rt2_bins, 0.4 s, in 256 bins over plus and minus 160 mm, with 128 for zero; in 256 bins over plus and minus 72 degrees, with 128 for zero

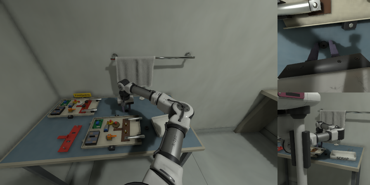R 780 58 6, 0 0 -100, -14 99 0, 34. Base. Camera 258 -5 521, 83 -5 -56, -6 -100 0

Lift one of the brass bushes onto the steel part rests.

0 118 128 170 128 128 128 176 128 128 128
